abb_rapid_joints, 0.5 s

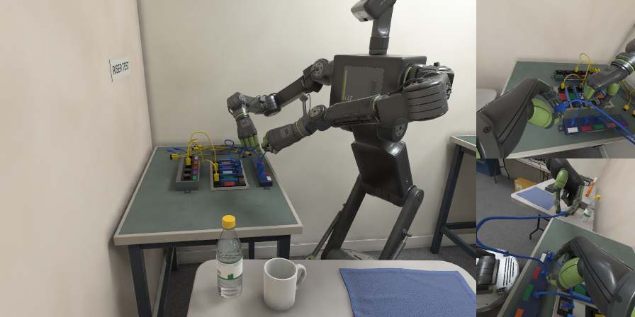R joints 19 54 -15 106 94 -82 -26, 381 -250 128, -29 19 -94, 54 84 0, 16, tips 15 25 124, 15 69 126, 6 43 75, -10 40 66, -21 39 60. L joints 90 25 -108 109 -140 27 -69, 430 -115 187, -24 -64 -73, -94 35 -1, 12, tips 14 -31 125, 24 -59 125, 6 -59 125, -10 -43 56, -22 -42 50. Torso joints 457. Base. Camera 1169 700 553, -55 -76 -35, -81 59 -1
T_ROB_R: MoveAbsJ [18.5,54.0,-14.7,105.7,93.8,-82.4,-25.8], vmax, fine, tool0;
T_ROB_R: g_MoveTo 16.2;
T_ROB_R: Set_thumb [15.2,24.8,124.3];
T_ROB_R: Set_index [15.2,68.9,125.8];
T_ROB_R: Set_middle [6.1,43.2,75.1];
T_ROB_R: Set_ring [-10.0,40.1,66.3];
T_ROB_R: Set_little [-21.0,38.8,59.8];
T_ROB_L: MoveAbsJ [89.6,24.7,-108.1,108.8,-140.1,26.8,-69.4], vmax, fine, tool0;
T_ROB_L: g_MoveTo 12.3;
T_ROB_L: Set_thumb [14.2,-31.3,124.5];
T_ROB_L: Set_index [23.8,-58.9,125.0];
T_ROB_L: Set_middle [6.0,-58.5,125.4];
T_ROB_L: Set_ring [-10.3,-43.0,55.6];
T_ROB_L: Set_little [-21.9,-41.7,50.5];
Set_torso [457.5];
Set_base [0.0,0.0,0.0];

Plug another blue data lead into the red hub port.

T_ROB_R: MoveAbsJ [23.0,57.5,-8.4,106.7,103.0,-86.9,-24.7], vmax, fine, tool0;
T_ROB_R: g_MoveTo 16.1;
T_ROB_R: Set_thumb [15.2,24.5,124.0];
T_ROB_R: Set_index [14.9,69.2,125.5];
T_ROB_R: Set_middle [6.1,43.2,74.7];
T_ROB_R: Set_ring [-10.0,40.1,66.0];
T_ROB_R: Set_little [-20.6,38.8,59.9];
T_ROB_L: MoveAbsJ [89.7,24.2,-108.9,106.0,-137.2,23.5,-69.9], vmax, fine, tool0;
T_ROB_L: g_MoveTo 0.0;
T_ROB_L: Set_thumb [14.7,-44.2,120.7];
T_ROB_L: Set_index [22.8,-53.2,123.1];
T_ROB_L: Set_middle [5.7,-51.8,122.3];
T_ROB_L: Set_ring [-10.4,-43.2,55.2];
T_ROB_L: Set_little [-21.4,-41.3,51.4];
